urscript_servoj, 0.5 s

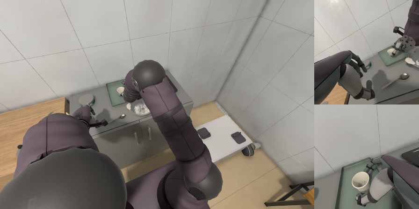R joints -32 52 -28 103 2 -25 63, 747 -66 38, 42 62 -67, 83 -56 0, 67, tips 15 1 139, 24 83 141, 6 83 140, -9 32 70, -22 32 62. L joints -95 47 -100 140 130 28 -104, 500 109 139, 38 -14 -91, -92 -10 -37, 13, tips 16 -21 122, 16 -63 122, 7 -35 80, -9 -33 70, -22 -32 62. Torso joints 453. Camera 43 -30 692, 58 -25 -77, -39 -92 0
servoj([-0.5522, 0.9156, -0.4863, 1.7979, 0.0280, -0.4395, 1.1025]) # right
rq_move(106) # right
set_thumb([0.015, 0.001, 0.139]) # right
set_index([0.024, 0.083, 0.141]) # right
set_middle([0.006, 0.083, 0.140]) # right
set_ring([-0.009, 0.032, 0.070]) # right
set_little([-0.022, 0.032, 0.062]) # right
servoj([-1.6601, 0.8133, -1.7439, 2.4471, 2.2629, 0.4857, -1.8075]) # left
rq_move(227) # left
set_thumb([0.016, -0.021, 0.122]) # left
set_index([0.016, -0.063, 0.122]) # left
set_middle([0.007, -0.035, 0.080]) # left
set_ring([-0.009, -0.033, 0.070]) # left
set_little([-0.022, -0.032, 0.062]) # left
set_torso([0.453])

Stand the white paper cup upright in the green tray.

servoj([-0.5278, 0.6499, -0.4977, 1.9836, -0.0788, -0.3972, 1.0636]) # right
rq_move(105) # right
rq_move(226) # left
set_middle([0.007, -0.035, 0.079]) # left
set_little([-0.022, -0.031, 0.062]) # left
